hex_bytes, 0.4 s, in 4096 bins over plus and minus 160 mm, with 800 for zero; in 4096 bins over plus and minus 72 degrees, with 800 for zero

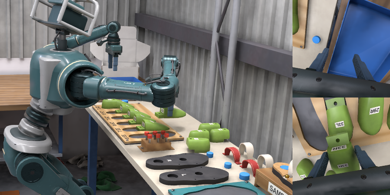R 115 543 1938, 0 100 0, -35 0 94, 64. L -150 463 2445, 1 100 0, -41 0 91, 60. Base. Camera 633, 1 24 97, 100 -5 0

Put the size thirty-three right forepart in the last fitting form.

B0651C8687FD80480F81580080080080080080073F800800800
